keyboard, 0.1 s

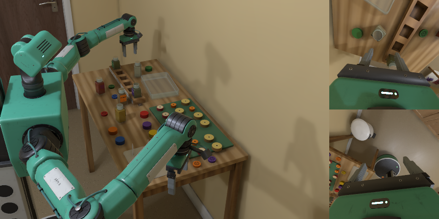R 51 869 909, 0 100 0, -37 0 -93, 110. L -203 1005 2133, -1 100 1, -81 0 -59, 64. Base. Camera 1154, 0 55 83, 100 -1 0

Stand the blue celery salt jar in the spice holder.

L> d11 f2 s4 e9
